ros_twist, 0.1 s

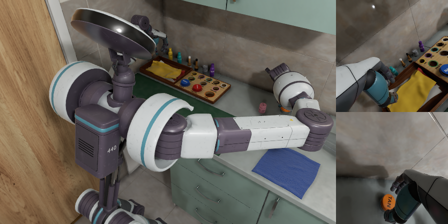R 866 -404 61, -1 0 -100, 78 -62 -1, 63, tips 21 17 153, 30 100 154, 5 100 154. L 817 419 166, 0 1 -100, -97 25 0, 31, tips 21 -32 153, 30 -84 155, 6 -84 154. Base. Camera -392 -560 1004, 59 46 -66, 58 -81 -5

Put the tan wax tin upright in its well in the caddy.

right_twist: {linear: {x: 0.002, y: 0.000, z: -0.058}, angular: {x: 0.00, y: 0.00, z: 0.00}}
right_gripper: {position: 0.063}
right_thumb: {thumb_x: 0.000, thumb_y: 0.000, thumb_z: 0.000}
right_index: {index_x: 0.000, index_y: 0.000, index_z: 0.000}
right_middle: {middle_x: 0.000, middle_y: 0.000, middle_z: 0.000}
left_twist: {linear: {x: 0.000, y: 0.000, z: 0.000}, angular: {x: 0.00, y: 0.00, z: 0.00}}
left_gripper: {position: 0.031}
left_thumb: {thumb_x: 0.000, thumb_y: 0.000, thumb_z: 0.000}
left_index: {index_x: 0.000, index_y: 0.000, index_z: 0.000}
left_middle: {middle_x: 0.000, middle_y: 0.000, middle_z: 0.000}
cmd_vel: {linear: {x: 0.000, y: 0.000}, angular: {z: 0.00}}
